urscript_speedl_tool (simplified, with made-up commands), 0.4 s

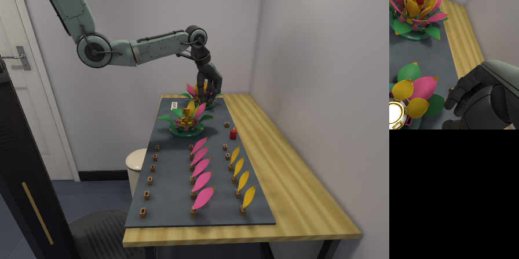R 48 332 906, -11 97 -22, 68 23 70, 16, tips 19 39 149, 31 74 150, 8 74 150, -13 48 80. Base. Camera 509, 0 47 88, 100 0 0

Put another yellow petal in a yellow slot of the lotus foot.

speedl(in_tool([-0.211, -0.071, 0.074, 0.02, 0.13, 0.59]), a=5)
rq_move(219)
set_thumb([0.000, 0.000, 0.000])
set_index([0.000, 0.000, 0.000])
set_middle([0.000, 0.000, 0.000])
set_ring([0.000, 0.000, 0.000])
set_base([0.000, 0.000, 0.000])
